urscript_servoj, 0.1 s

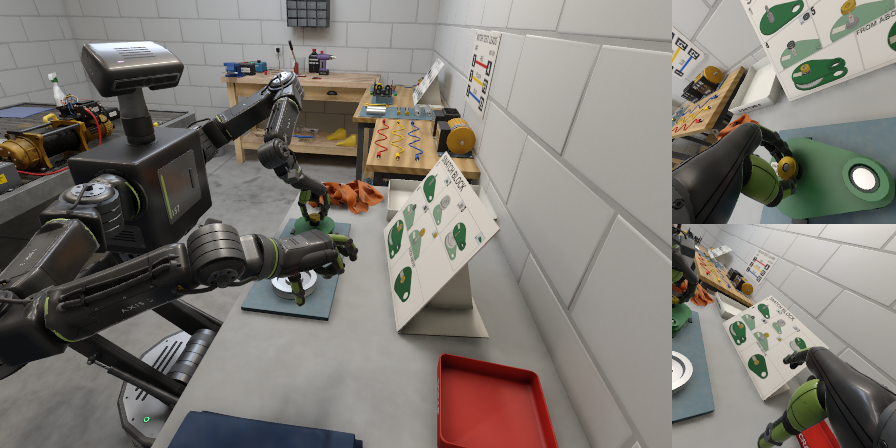R joints 82 75 -66 100 116 -47 -28, 520 -279 183, 32 32 -89, 62 65 45, 96, tips 15 -12 123, 24 105 124, 6 106 125, -10 40 66, -22 39 60. L joints 123 28 -117 126 78 -87 127, 416 128 76, 0 0 -100, -84 -54 0, 26, tips 15 -26 124, 24 -67 125, 6 -67 124, -10 -43 56, -22 -41 51. Torso joints 275. Base. Camera 608 -769 575, -12 86 -50, 99 15 2
servoj([1.4282, 1.3018, -1.1447, 1.7525, 2.0221, -0.8223, -0.4815]) # right
rq_move(0) # right
set_thumb([0.015, -0.012, 0.123]) # right
set_index([0.024, 0.105, 0.124]) # right
set_middle([0.006, 0.106, 0.125]) # right
set_ring([-0.010, 0.040, 0.066]) # right
set_little([-0.022, 0.039, 0.060]) # right
servoj([2.1500, 0.4941, -2.0404, 2.2004, 1.3604, -1.5200, 2.2194]) # left
rq_move(187) # left
set_thumb([0.015, -0.026, 0.124]) # left
set_index([0.024, -0.067, 0.125]) # left
set_middle([0.006, -0.067, 0.124]) # left
set_ring([-0.010, -0.043, 0.056]) # left
set_little([-0.022, -0.041, 0.051]) # left
set_torso([0.275])
set_base([0.000, 0.000, 0.0000])

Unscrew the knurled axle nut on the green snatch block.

servoj([1.4287, 1.3009, -1.1446, 1.7522, 2.0218, -0.8226, -0.4807]) # right
set_little([-0.021, 0.039, 0.060]) # right
servoj([2.1506, 0.3607, -2.0586, 2.0550, 1.5721, -1.6406, 2.5170]) # left
rq_move(227) # left
set_thumb([0.019, -0.051, 0.116]) # left
set_index([0.022, -0.055, 0.122]) # left
set_middle([0.006, -0.057, 0.120]) # left
set_ring([-0.010, -0.044, 0.056]) # left
set_little([-0.021, -0.041, 0.051]) # left
